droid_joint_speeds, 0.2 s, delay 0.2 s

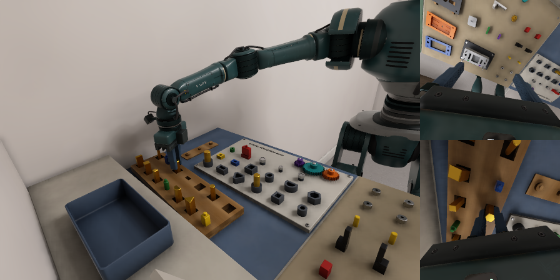R joints 77 54 -82 40 -93 82 -117, 527 -562 46, 0 -1 -100, -98 -22 0, 18. L joints 107 22 -90 74 -77 100 -126, 523 98 271, 0 0 -100, 0 -100 0, 110. Torso joints 413. Base. Camera 959 -111 420, -72 -53 -44, -56 83 -8

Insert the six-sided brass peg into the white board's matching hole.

[0.06, 0.03, 0.00, 0.05, -0.01, 0.06, 0.02, 0.92, 0.00, 0.00, 0.00, 0.00, 0.00, 0.00, 0.00, 0.00, 0.001, 0.000, 0.000, 0.00]
